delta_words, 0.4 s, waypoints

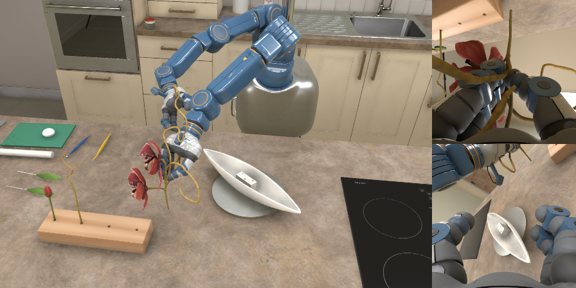R -115 678 1131, 29 18 -94, -57 82 -2, 70, tips 0 -47 116, 15 45 117, -15 45 117. L -120 679 842, -43 53 -73, 86 0 -51, 0, tips 0 11 115, 15 -7 119, -14 -9 120. Camera 871, 0 57 82, 100 -1 0

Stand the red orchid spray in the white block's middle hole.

R right 0 open 1t500500500i500500500m500500500 L right 64 up 2 away 45 ccw 14t500493496i500504497m499507496
